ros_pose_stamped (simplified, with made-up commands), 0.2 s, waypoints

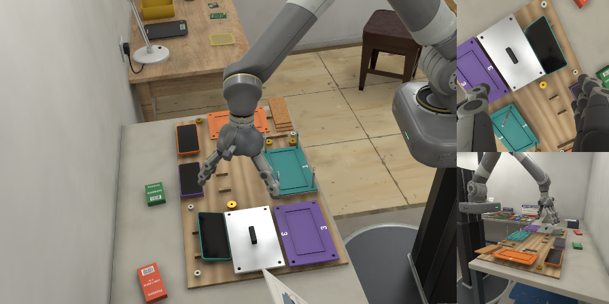R 602 172 136, 8 14 -99, 91 -40 1, 152, tips 0 -97 173, 30 95 175, 0 95 176, -30 95 175. Base. Camera 560 1025 966, 6 -76 -65, -100 -2 -7
pose: {position: {x: 0.6018, y: 0.1721, z: 0.1357}, orientation: {x: -0.835, y: -0.545, z: -0.071, w: 0.039}}
gripper: {position: 0.1523}
thumb: {thumb_x: 0.0000, thumb_y: -0.0970, thumb_z: 0.1733}
index: {index_x: 0.0303, index_y: 0.0949, index_z: 0.1754}
middle: {middle_x: 0.0000, middle_y: 0.0952, middle_z: 0.1759}
ring: {ring_x: -0.0303, ring_y: 0.0951, ring_z: 0.1751}
base: {forward: 0.0000, left: 0.0000, turn_left: 0.000}

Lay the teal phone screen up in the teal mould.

pose: {position: {x: 0.6175, y: 0.1910, z: 0.1270}, orientation: {x: -0.894, y: -0.438, z: -0.091, w: 0.032}}
thumb: {thumb_x: 0.0000, thumb_y: -0.0977, thumb_z: 0.1736}
index: {index_x: 0.0303, index_y: 0.0954, index_z: 0.1753}
middle: {middle_x: 0.0000, middle_y: 0.0951, middle_z: 0.1759}
ring: {ring_x: -0.0303, ring_y: 0.0953, ring_z: 0.1752}
base: {forward: -0.0001, left: 0.0000, turn_left: 0.000}
